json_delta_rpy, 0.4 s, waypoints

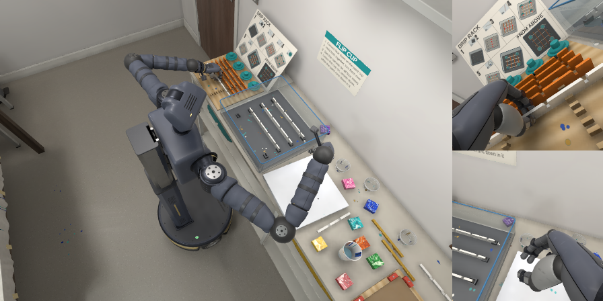R 535 -309 217, -6 45 -89, 99 -11 -12, 18, tips 15 30 124, 23 63 126, 6 63 126, -10 40 66, -21 39 60. L 456 449 34, 26 -1 -97, -97 3 -26, 2, tips 15 -38 124, 23 -55 125, 7 -55 125, -10 -40 60, -21 -40 55. Base. Camera -105 -642 1274, 24 43 -87, 87 -50 0

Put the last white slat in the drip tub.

{"right": {"position": {"x": -0.1, "y": -0.1, "z": 0.1}, "thumb": {"thumb_x": 0.1, "thumb_y": -0.2, "thumb_z": 0.0}, "index": {"index_x": 0.0, "index_y": 0.2, "index_z": 0.0}, "middle": {"middle_x": 0.0, "middle_y": 0.2, "middle_z": 0.1}, "ring": {"ring_x": -0.1, "ring_y": -0.1, "ring_z": 0.4}, "little": {"little_x": 0.2, "little_y": 0.0, "little_z": 0.3}}, "left": {"position": {"x": 2.9, "y": -2.8, "z": 41.2}, "grip": 0.00, "thumb": {"thumb_x": 1.2, "thumb_y": -10.6, "thumb_z": -3.4}, "index": {"index_x": -0.9, "index_y": 4.7, "index_z": -1.6}, "middle": {"middle_x": -0.5, "middle_y": 4.7, "middle_z": -2.0}, "ring": {"ring_x": 0.1, "ring_y": -1.0, "ring_z": -3.7}, "little": {"little_x": -0.1, "little_y": 0.1, "little_z": -2.2}}}
